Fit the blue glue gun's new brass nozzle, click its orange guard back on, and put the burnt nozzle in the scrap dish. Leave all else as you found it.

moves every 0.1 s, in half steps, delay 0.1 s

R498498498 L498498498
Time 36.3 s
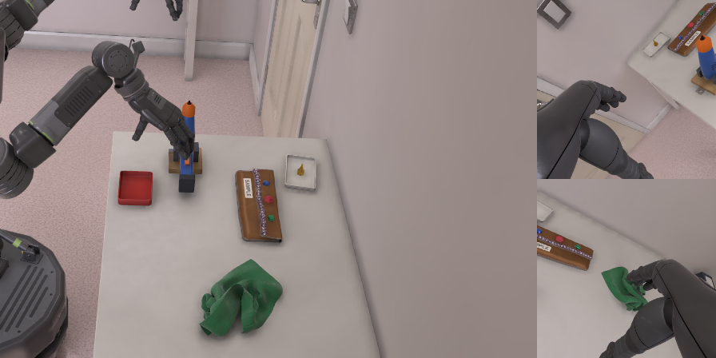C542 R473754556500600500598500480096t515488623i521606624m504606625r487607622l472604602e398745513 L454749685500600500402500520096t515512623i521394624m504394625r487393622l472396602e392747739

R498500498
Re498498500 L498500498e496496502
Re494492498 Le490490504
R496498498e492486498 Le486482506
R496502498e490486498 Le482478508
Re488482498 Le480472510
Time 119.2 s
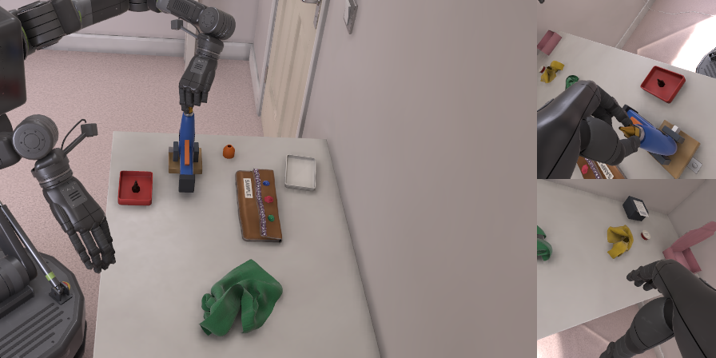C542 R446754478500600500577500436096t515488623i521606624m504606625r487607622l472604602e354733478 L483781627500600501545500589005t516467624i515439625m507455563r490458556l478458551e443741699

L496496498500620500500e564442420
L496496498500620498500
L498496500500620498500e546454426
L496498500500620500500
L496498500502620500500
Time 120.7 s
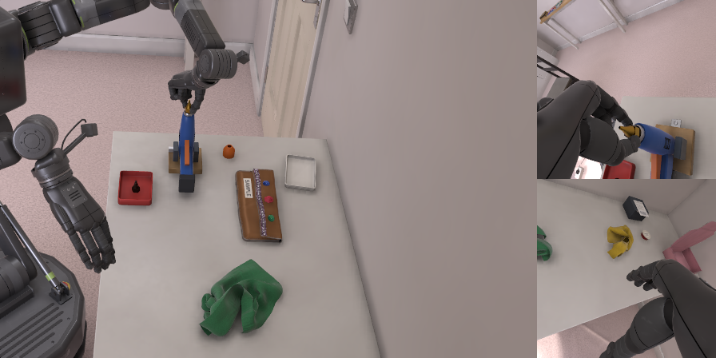C542 R446754478500600500577500436096t515488623i521606624m504606625r487607622l472604602e354733478 L483781627499600500570501428005t516467624i515439625m507455563r490457556l478458551e461721671

L498498500500420500500t500502500i500499500e492508520
L498498500500396500500t500502500i500498500
L498496500500382500500t500502500i500498500
L498498500500376500500t500505500i500496499m500501504r500502502l500501503e468552570
L496496502500374500500r500501506
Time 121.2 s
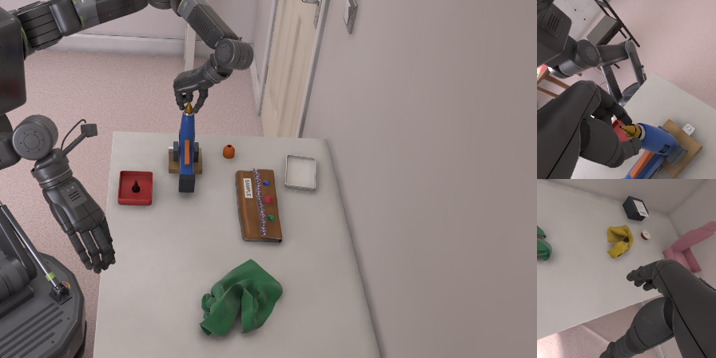C542 R446754478500600500577500436096t515488623i521606624m504606625r487607622l472604602e354733478 L483781627500600500600500498010t516471624i515435626m507455563r490458556l478458551e457726680

L496498502500374500500t499503500i500498500m500502507r500501505l501502506
L496496500500372500500m499500506
L496498500500372500500m499500506r500500502l500500503
L496496500500376500500m500499504r500500502l500500502
L496496500500374500500
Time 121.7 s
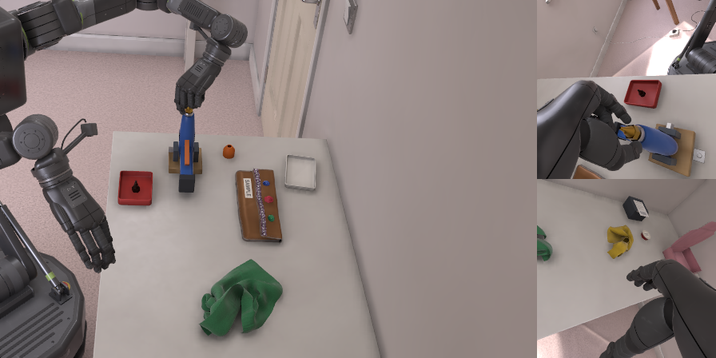C542 R446754479500600500577500436096t515488623i521606624m504606625r487607622l472604602e354733478 L483782627500600500561500579015t515474624i515432625m506457571r490459562l479461557e446739696

L496498500500376500500r500500502e422568550
L496498500500374500500m500500501r500500502l501500501
L498496498500380500500e446544526
L498498498500384500500r500500502l500500501
L498498498500388498500
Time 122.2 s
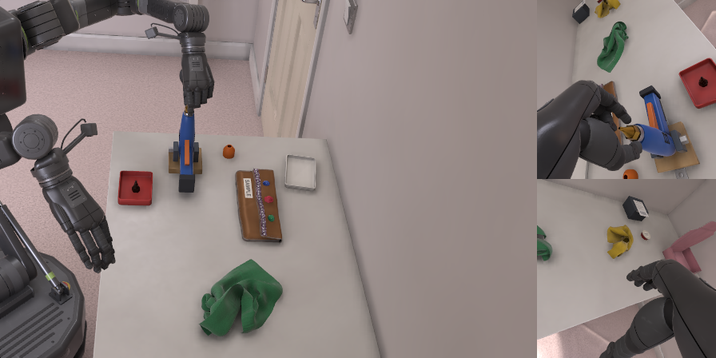C542 R446754479500600500577500436096t515488623i521606624m504606625r487607622l472604602e354733478 L483781627499600501464499593015t515474624i515432625m507457574r490459565l479461559e429753707

L498498498500386500500e506488500
L498496498500386500500
L500496498500384500500
L500498498500382500500
L500498498500378500500
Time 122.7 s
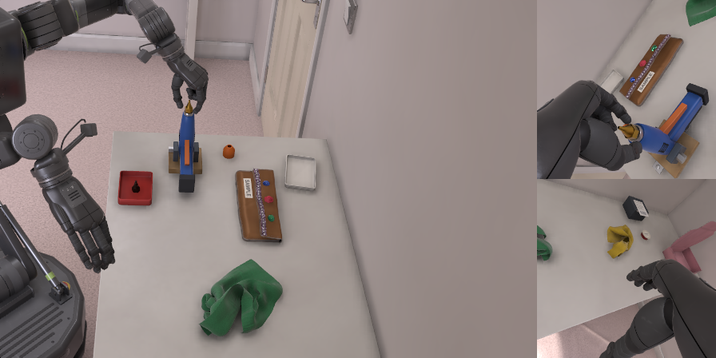C542 R446754479500600500577500436096t515488623i521606624m504606625r487607622l472604602e354733478 L483781627499600500404499527015t515474624i515432625m507457574r490459566l478461560e432749706

L500498498502376500500
Re502500500 L500498500502376500500e596420404
L498500500502376502500
L498496500502376502500e562418404
L498498500502376502500e546418410
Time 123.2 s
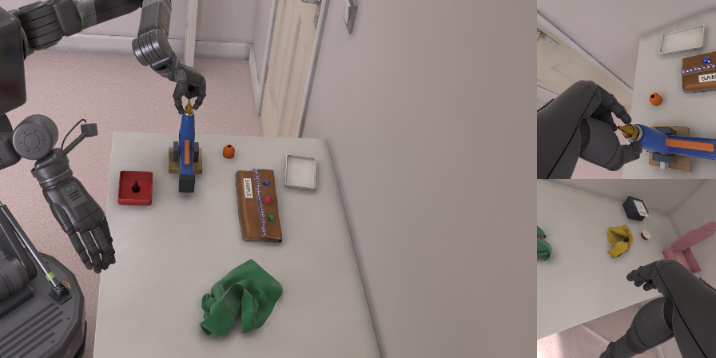C542 R446754478500600500577500436096t515488623i521606624m504606625r487607622l472604602e354733478 L483782627500600499432499427015t515474624i515432625m507457574r490459566l478461560e456729684

L500494502504386500500e530426426
L498494502502428500500
hold
L496496500500494500500
hold
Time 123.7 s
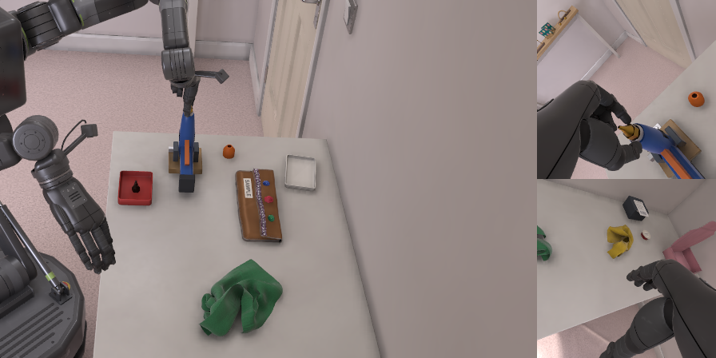C542 R446754478500600500577500436096t515488623i521606624m504606625r487607622l472604602e354733478 L483781627500600500488500401015t515474624i515432625m507457574r490459566l478461560e459720674

hold
L498498500500502500500t500499500i500501500
Lt500495500i500505500
L498498500500502500500
L498496500500506500500t500495500i500505500
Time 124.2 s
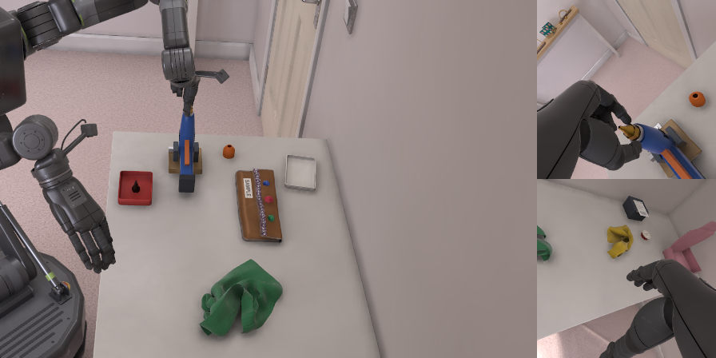C542 R446754478500600500577500436096t515488623i521606624m504606625r487607622l472604602e354733478 L483781627500600500488500401013t515473624i515434626m507457574r490459566l478461560e459720674

L498496500500516500500t499496500i500505500
L496498500500530500500t500496500i500502500
L496498500500554500500t499500500i500502500
L496498500498578500500t500495499i501507498m500500499r500500499l500500499e476518546
L498498500498600500500t501490497i502513496m500500497r500500497l501500497
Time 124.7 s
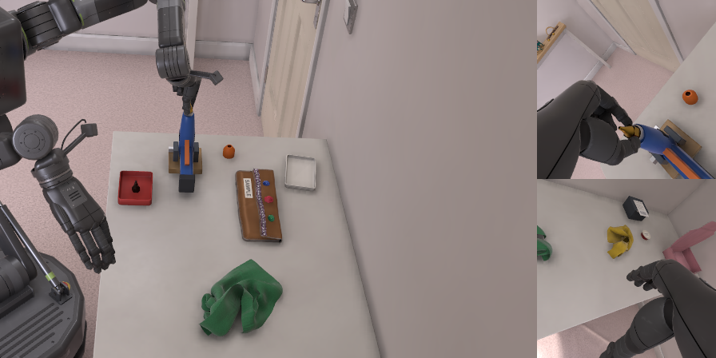C542 R446754478500600500577500436096t515488623i521606624m504606625r487607622l472604602e354733478 L483781627500600500469500405006t515468625i515437626m507457574r490459566l478461560e458721677

L496498498498614500500t501486495i503516494e452572586
L496498498500624498500m500500497r500500497l501499497
L496498498500626498500t501486496i503517495m500500497r500500497
L498496498500624498500i502516495m500500497l500500498e408602584
L496496498500620498500t502486496m500500497r499500497l500500498e406578568
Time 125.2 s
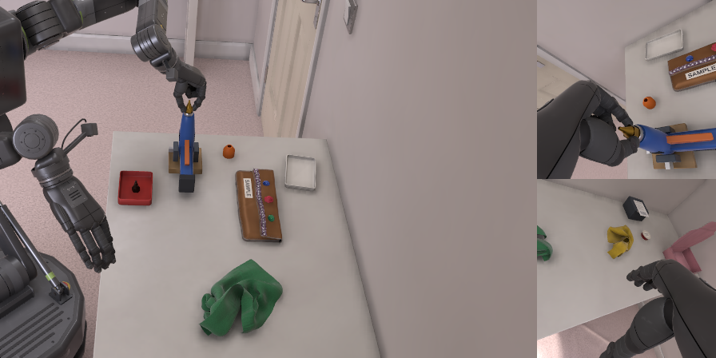C542 R446754479500600500577500436096t515488623i521606624m504606625r487607622l472604602e354733478 L483782627499600500406499467004t515467624i516439626m507456570r491459562l479460556e446739696

L496498500500618498500e408542560
L496498500500614498500m500500497r500499497l500499498e424512546
L498498500500612500500
L498498500500610500500t503485495m500500497r500499498l500499498
L498498500498610500500
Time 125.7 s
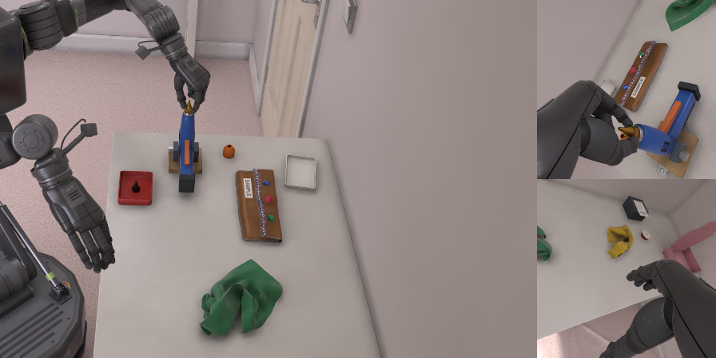C542 R446754478500600500577500436096t515488623i521606624m504606625r487607622l472604602e354733478 L483782627500600501419499558004t515467624i515439626m507456566r490459558l479459553e427748709

L498498498498614500500e522498488
L498498498500614500500m500499498r500499499l500499499
L498498498500620500500
L498498498500624500500
L498498498500628500500
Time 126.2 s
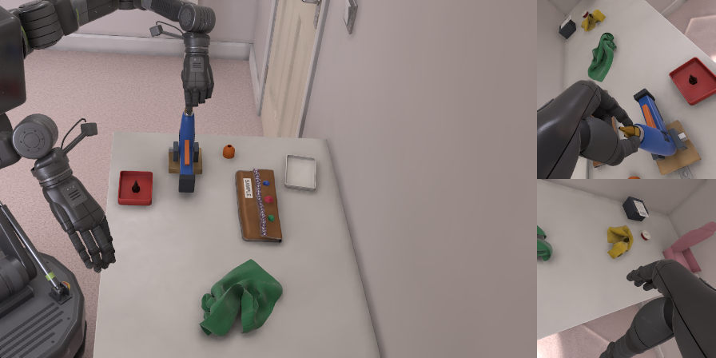C542 R446754479500600500577500436096t515488623i521606624m504606625r487607622l472604602e354733478 L483782627500600500507500600005t516467624i515439626m507455563r490458556l478458551e437743703

L498498498500628500500
L498498498500628500500
L496498498500626500500
Re502502500 L496498498500628500500e564462418
L498498500500626500500t500486496r499499499
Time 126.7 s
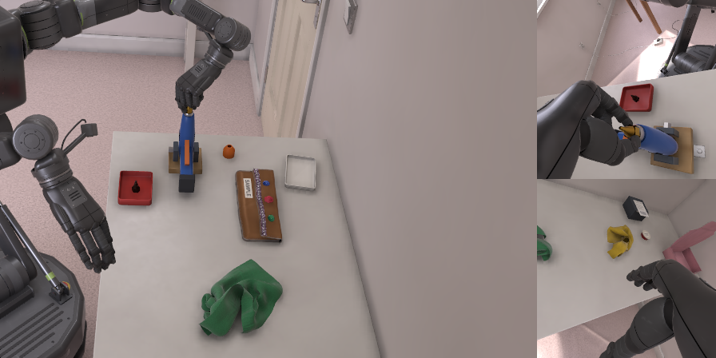C542 R446754478500600500577500436096t515488623i521606624m504606625r487607622l472604602e354733478 L483782627500600500585500553005t517467624i515439626m507455562r490458556l478458551e452736689

L498496500500626498500
L498498498500626498500e530458438
L498498498502628498500e520434442
L498496500502616498500e510432454
L498498500502574498500
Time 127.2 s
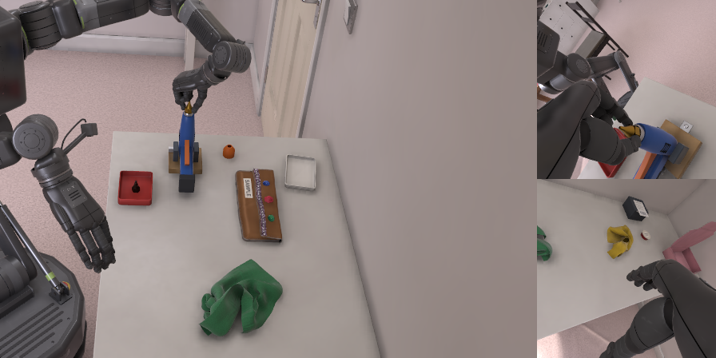C542 R446754479500600500577500436096t515488623i521606624m504606625r487607622l472604602e354733478 L483782627499600499589500454005t517467624i515439626m507455562r490457556l478458551e461726673

L498498500500534498500
L498498500500508498500
Lt499486495
hold
L498498498500492498500t500493498i501507498
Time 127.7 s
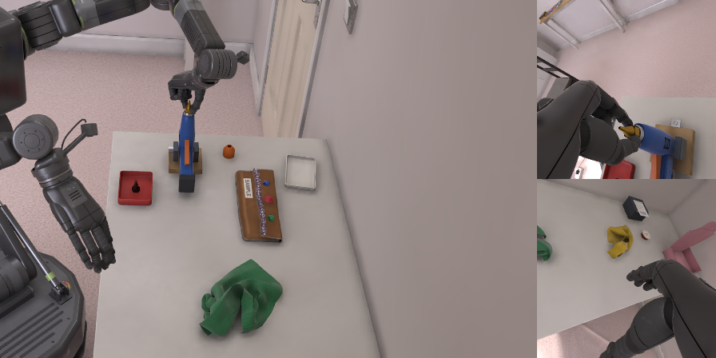C542 R446754479500600500577500436096t515488623i521606624m504606625r487607622l472604602e354733478 L483782627499600500568501427005t516467624i515439626m507455562r490457556l478458551e461721671

L498498498500480498500t501500500i500499500
L498498498500458500500t501501500e498500504
L496498500500432500500t501502500i500499500
L498496500500406500500t501503500i500499500
L498498500500386498500t500504500i499498499
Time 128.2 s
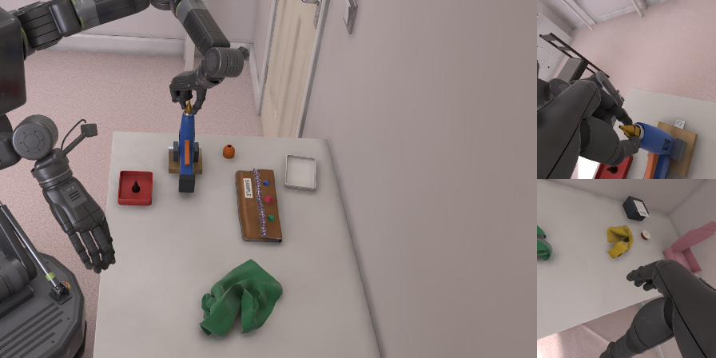C542 R446754478500600500577500436096t515488623i521606624m504606625r487607622l472604602e354733478 L483782627500600500584500446008t516468624i515436626m507455562r490457556l478458551e461722672

L498498502500378500500t499505500i499495499m500500502r500501502l500500502
L496498502500374500500i500495499m500501507r500502506l501502505
L496496502500374500500i500497500m500501505r500501504l501503506
L496496500500374500500i501500500m499501507l500501503
L496496500500374500500t499500500i500501500m499500505r501502504l500500502
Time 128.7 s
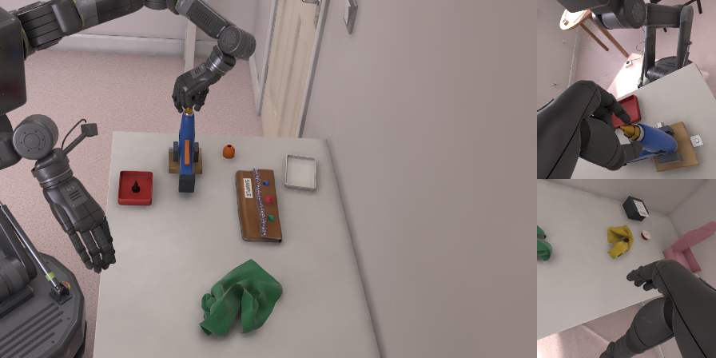C542 R446754479500600500577500436096t515488623i521606624m504606625r487607622l472604602e354733478 L483782627500600500587500550016t516474624i515431625m507456568r490459561l478460556e451734691

L496498500500376500500m500500505l500500502
L496498500500374500500i500501500
L496496498500374500500r500499502l501501502
L496496498500376500500i500501500
L496496498500382498500e440546530
